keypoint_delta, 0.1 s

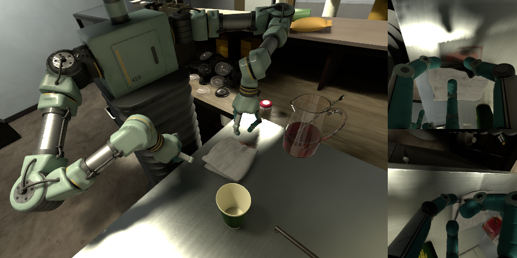R -124 546 448, 33 89 31, 82 -44 36, 10, tips 0 0 147, 17 10 109, -17 10 108. L 105 540 558, -14 99 -10, 98 12 -16, 42, tips 0 29 147, 25 -14 147, -25 -14 147. Camera 1519, -10 68 73, 99 15 0

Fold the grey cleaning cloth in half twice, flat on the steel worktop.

R500500500496502498504498502t500500500i500500500m500500500 L500500492493499504510502501t500492500i492504500m507504500
